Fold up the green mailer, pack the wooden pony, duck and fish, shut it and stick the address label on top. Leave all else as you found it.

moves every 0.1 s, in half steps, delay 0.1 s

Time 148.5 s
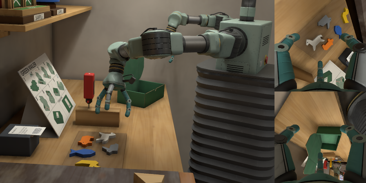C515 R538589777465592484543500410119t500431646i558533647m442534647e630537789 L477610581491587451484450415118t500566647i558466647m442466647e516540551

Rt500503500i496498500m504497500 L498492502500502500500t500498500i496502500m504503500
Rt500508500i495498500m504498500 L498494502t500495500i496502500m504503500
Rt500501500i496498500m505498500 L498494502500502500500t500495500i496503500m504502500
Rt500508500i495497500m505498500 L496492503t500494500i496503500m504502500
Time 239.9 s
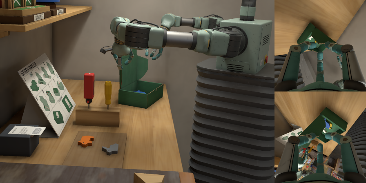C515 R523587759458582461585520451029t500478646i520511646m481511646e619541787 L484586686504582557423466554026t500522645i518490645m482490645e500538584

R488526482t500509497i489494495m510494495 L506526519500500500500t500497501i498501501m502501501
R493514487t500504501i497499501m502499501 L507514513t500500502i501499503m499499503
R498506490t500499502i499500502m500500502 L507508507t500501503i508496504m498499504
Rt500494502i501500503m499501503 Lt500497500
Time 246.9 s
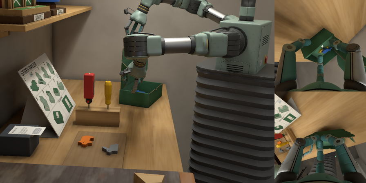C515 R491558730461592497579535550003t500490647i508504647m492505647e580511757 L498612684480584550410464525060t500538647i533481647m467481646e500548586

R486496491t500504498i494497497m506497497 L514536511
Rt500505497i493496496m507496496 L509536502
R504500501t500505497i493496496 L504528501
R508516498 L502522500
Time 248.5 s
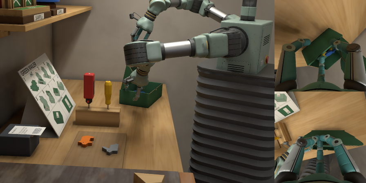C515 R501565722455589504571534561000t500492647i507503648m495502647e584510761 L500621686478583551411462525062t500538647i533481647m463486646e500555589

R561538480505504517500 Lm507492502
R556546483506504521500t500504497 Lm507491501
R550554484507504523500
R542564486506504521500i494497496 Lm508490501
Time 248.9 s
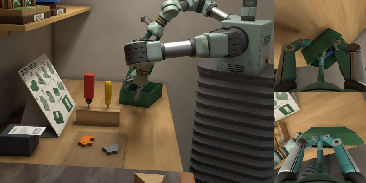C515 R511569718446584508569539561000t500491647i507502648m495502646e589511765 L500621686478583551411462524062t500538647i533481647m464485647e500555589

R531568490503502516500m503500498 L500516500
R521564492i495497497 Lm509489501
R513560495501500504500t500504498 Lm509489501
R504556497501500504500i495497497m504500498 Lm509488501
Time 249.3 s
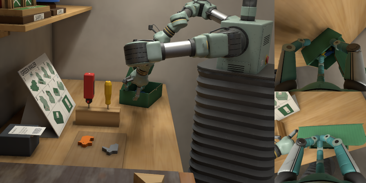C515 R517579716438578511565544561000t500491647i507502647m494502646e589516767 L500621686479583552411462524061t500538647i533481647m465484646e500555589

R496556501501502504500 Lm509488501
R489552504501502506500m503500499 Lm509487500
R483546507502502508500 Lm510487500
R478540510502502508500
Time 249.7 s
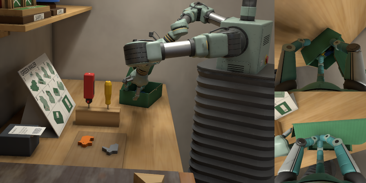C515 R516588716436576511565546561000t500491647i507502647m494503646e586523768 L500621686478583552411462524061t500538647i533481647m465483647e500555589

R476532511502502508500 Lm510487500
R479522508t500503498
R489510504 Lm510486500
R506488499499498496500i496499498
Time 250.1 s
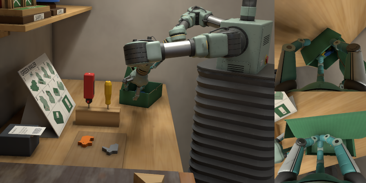C515 R513594717433573513563548561000t500491646i507502646m494504646e585528768 L500621686478583552411462524061t500538647i533481647m466482646e500555589

R517464495498498492500e510464498 L503516495
R513432495498498490500 L503508495m510486501
R502410500498498488500 L503496495
R483394507497498486500 L503474495m511486500e496474509
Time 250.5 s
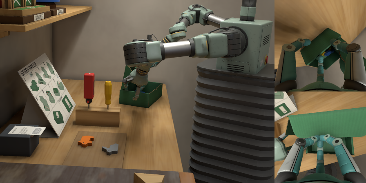C515 R514589717435575512564546561000t500491646i507502646m494504646e586523767 L500620686478583551411462524061t500538647i533481647m466481646e500555589

R472396512497498486500 L506456497e495464507
R475424509496498491500 L506458497m508490498e496464509
Lm495507500
Lm491512500
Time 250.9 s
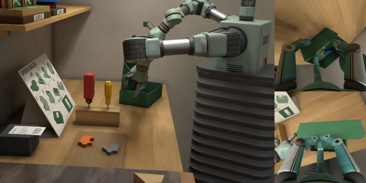C515 R510573718440580510567542561000t500491646i507502647m494504646e589512766 L500615686478584550411462524062t500538647i533481647m476467646e500550589

Lm492511500
Lm495506500
R502498500
Lm499501500
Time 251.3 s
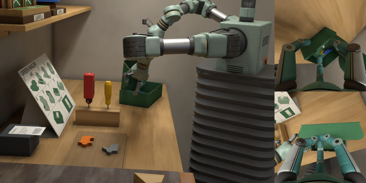C515 R510572718441580509567542561000t500491646i507502647m494504646e590512766 L500614686478584549411462525061t500538647i533481647m468480647e499549590

hold
R502500502
hold
hold
hold
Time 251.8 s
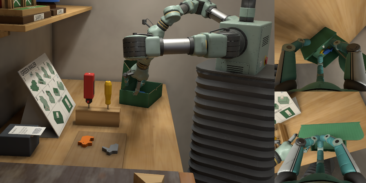C515 R510572719441580509567542561000t500491646i507502647m494504646e590513766 L500614686478584549411462525061t500538647i533481647m467481647e499549590

hold
R507492517488510500500m503499498 L498488492503496493500
R511486537474522501500t500499499i500501499m499501499 L492478481506490487500
R514482560457534500500t500495500i505503500m495504500 L486466472508484478500
R513482577447542498500t500493500i507504500m493505500 L483458467511482471500
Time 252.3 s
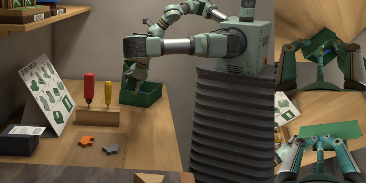C515 R510571722441581506571547552001t500490646i508503646m493505646e592514768 L499612684480584550408466521061t500538647i533481647m467481647e500549588

R509488590440548495500t500493501i507505501m493504501 L481452467510480469500
R502492595440550493500t500494501i506504501m494503501 L479448467510480468500t500499500i499501500m501501500
R496500596439550489500i504503500 L480448471510478468500m501500500
R494506595440550487500t500496500i504503500m495502500 L479448474510478466500
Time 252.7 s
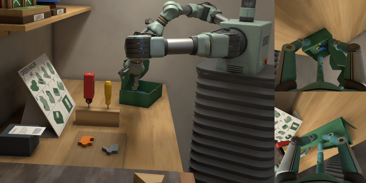C515 R511569736444582494582556513019t500482647i515508647m486509647e602523778 L496605678489584553402482508060t500538647i533481647m467481647e502547578

R492512593442550483500 L478450480508478466500
R493516589444550482500t500496500i503502500m496502500 L477452488506478466500i499500500m501501500
R494520583445550478500i503502500 L475458497506478466500t500499500
R496522576446550476500t500496500i504502500m496502500 L472464503506478466500
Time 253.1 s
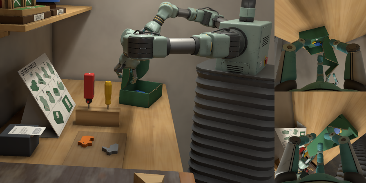C515 R510572752448583481584545470028t500478647i519510647m481511647e607531782 L492597675499583556400502495059t500538647i532481647m468481647e504545573

R499526567448550473500t500497500i503502500 L470470512504478467500
R501528559450550471500t500497500i503502500m497501500 L467476519501478465500i499501500m501501500
R503532548451548467500t500496500i503502500m496502500 L467482527501478465500m501500500
R506534540452548464500i503502500 L469490530500476467500
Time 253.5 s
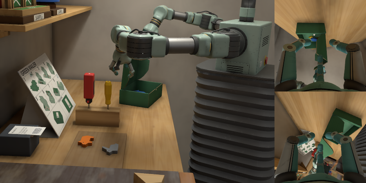C515 R509577764456584468573513433037t500473647i523513647m477513647e606537782 L485592678509581558405525480057t500537647i531482647m469482647e502545577

R506536529456548462500t500495500i504503500m496502500 L472494534500476467500e485502550
R506540521457548459500m497502500 L476498535498476468500m501501500
R506544511459548457500t500495500i504503500m496502500 L480500534498476468500t500499500m500501500
R503546504461546455500t500497500 L486500533498478468500
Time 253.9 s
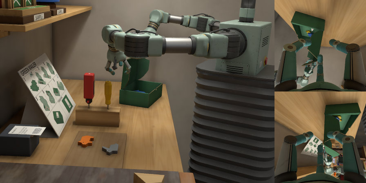C515 R510583768463583458553482417046t500469647i527515647m474515647e602540781 L481592684516579559414540469056t500537647i531482647m469482647e501546583

R501542496467540457500t500497500i504502500m496502500 L492502530497480472500
R500536488475532464500t500498500 L499502527497484476500
R499524476483518477500 L512502530
R499514464488506488500 L524500538
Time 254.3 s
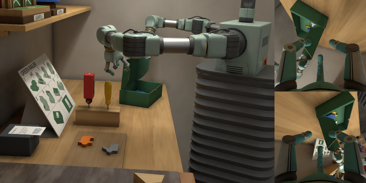C515 R510591768473582449526456414054t500465647i531518647m470517647e595543777 L480592689522577560426553459055t500536647i531482647m469483647e499547590

R498504458489498496500 L531498545
R498502456487496498500 L531498547
R496500458488496500500 L527498544
R497500464490496502500i499500500 L524498538i499500500m501500500
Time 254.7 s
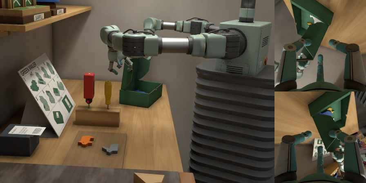C515 R509592761476579444525449418055t500465647i531517647m469518647e593545775 L484592696523577560427554458055t500536647i531483647m469483647e499547595

R505502473495496505500 L523500522503500506500t500499500
R518504478501496514500i498501500 L529504504509502513500i498499500
R539512480502494530500 L543512490519504525500
R557520477503492548500t500501500m501500500 L557520481528508537500m501500500
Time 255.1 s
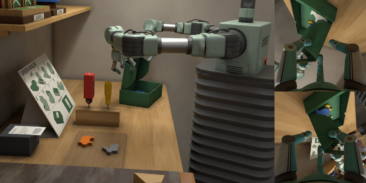C515 R510593757473576441529448420054t500465647i530517647m469518647e594547776 L488593700520576561424552460054t500535647i531484646m470483647e498548597

R563524476502490555500i499501500e620558550 L561524478533512543500
R559524476502486555500i498500500m501499500 L559526480534514540500
R549528478503484548500i499500500m502499500 L550530482532518537500t500499500
R539534480503480546500t500501500m503499500 L542536486529520535500t500498500i498500500m502501500
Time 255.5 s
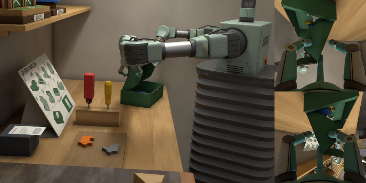C515 R519597753456567440548462421053t500466647i530517647m469517647e614556785 L497597697508567574411539474053t500535646i530484646m469483647e501553585

R533540483503478546500t500504499i495498499m506498499 L538538486527522535500t500496499i495502499m506503498
R531540484504476544500t500507498i491495497m510496497 L537538489527524535500t500492498i489506497m512506496
R530538486506476542500t500501500i499500500m502500500 L533538490523526534500t500488496i484509494m517509494
R526534489505476536500i500501501m501501500 L527536491521524533500t500492498i489505497m513506497
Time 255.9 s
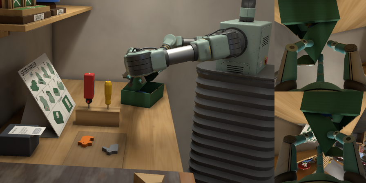C515 R524603750448555435566479428044t500471645i526514645m472515646e625565786 L503603695505555583403522492041t500528645i525487645m474486645e504562577

R523530492506476531500i503502501 L520532488516522528500t500506502i506494503m496496502
R518526497505480526500i502502501 L514528489512520522500i511491505m493492503
R512518498505486517500i502502501 L509518492509514515500i512490505m492492503
Ri501502501 L506508497i508493503m495494502
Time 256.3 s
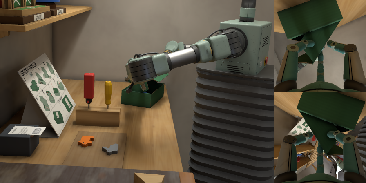C515 R528609749447548430577494437048t500468646i528515646m472516646e629572785 L506609694508549587400507506045t500531646i527485646m473485646e506566573

Li505495501m497496501
Li503497500m500499500
Rm502500500 Li501499499m502502499
Li499500499m503503499
Ri499501500 Li496503499
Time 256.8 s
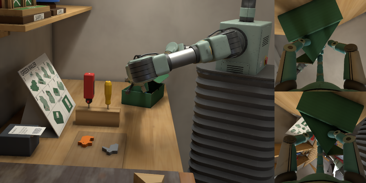C515 R528609749447548430579496439049t500468646i529516647m471516647e629573785 L506610694509547588400504508054t500532646i533480648m470482647e506567573

R502496500m503500500 Li496503499m503502499
R500488510 Li496504499
R500476520t500497500i501503499m501501500 Li496503499
R502466522508498498500 Li498501500
R507458515515496495500t500497500i502502499m498502499
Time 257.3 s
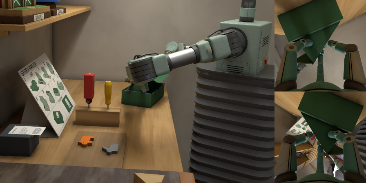C515 R528608751448548430579496439050t500467646i529517647m472516647e629572785 L506609694509547588400504508049t500532646i528484646m471484647e506567573

R513456504523494493500t500497500i504501500m496502500
R516454497527492491500t500497500m496502500 Lm503500499
R516456489531492490500t500495500i504501500m495502500
R515458483531490490500t500497500
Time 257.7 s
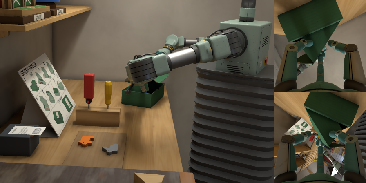C515 R529602753451557434581500441057t500463646i532519646m469518647e629565787 L506609694509547588400504508048t500532646i528484646m471484646e506567573

R516460477531490490500t500495500i505502500m495503500 Lm503500500
R515462471531488492500t500497500i503502500m497502500
R513466463533488492500t500494500i505503500m495503500 Lm504500500
R510472457533486490500t500497500i503502500m497502500
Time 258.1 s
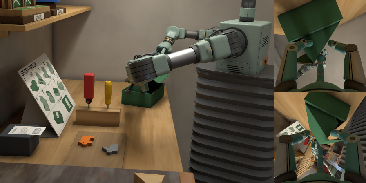C515 R532596750459571443584506446067t500458646i536521646m464521647e627557788 L506609694509547588400504508048t500532646i528484646m471485647e506567573

R508476447533486490500t500494500i505503500m494503500
R505480440533486490500t500497500i503502500m497502500 Li500499500m504499499
R503486430533486492500t500494500i505503500m495503500
R499490423531484492500t500497500i503502500m497501500
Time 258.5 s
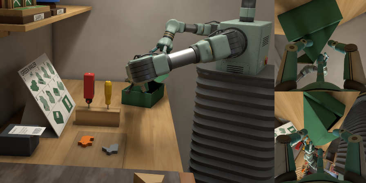C515 R533592742467583455589510455078t500453646i541524646m459524647e621549787 L506609694509547588400504508048t500532646i528484647m472484647e506567573

R496498415531484492500t500494500i506503500m494503500
R495504409529484492500t500497500i503501500m497502500
R492512406529484492500t500494500i506503500m494503500
R490520404527484493500t500497500i503502500m497502500
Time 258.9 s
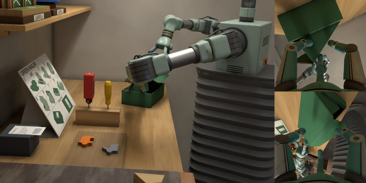C515 R533592729475592468593513465090t500447646i546526646m454526647e608543783 L506609694509547588400505508048t500532646i528484647m472484647e506567573

R490528408524484495500t500494500i505503500m495503500
R492530418520486496500t500498500i502502500m498501500
R496528436516490497500t500496500i503502500m497502500
R498522456510492498500 Lm505499499
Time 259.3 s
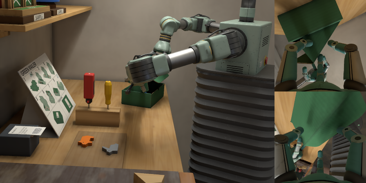C515 R531597714481596480596514476100t500442647i550529646m450529647e592540775 L506609693509547588400505508049t500532646i528483647m472484647e506567573

R501512475506496501500t500498500i502501500 Li500501500
hold
R504500497
Lm504500499
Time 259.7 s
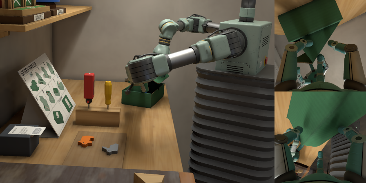C515 R530600708482597485597515480105t500439647i552530646m448530647e586540771 L506610693509547588400505508048t500532646i528484647m473483646e506567573

R502498500
Lm503501500
R504500499501498496500t500504500i497498500m502499500
R508506500506492489500t500511500i487492500m512493500
R511512502509488484500t500518499i479488499m520488499 Lm502501499
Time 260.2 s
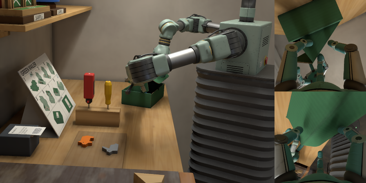C515 R530600708483597485597514480101t500442647i551530646m449529647e586539770 L506609693509547588400505508048t500532646i528484646m473484647e506567573

R511514502509488486500t500524497i470483495m529483495
R509512502508490490500t500495500i506503500m494503500
R506506501t500487501i517509501 Lm499500500
Rt500482501i524513502 L507492495m498499500
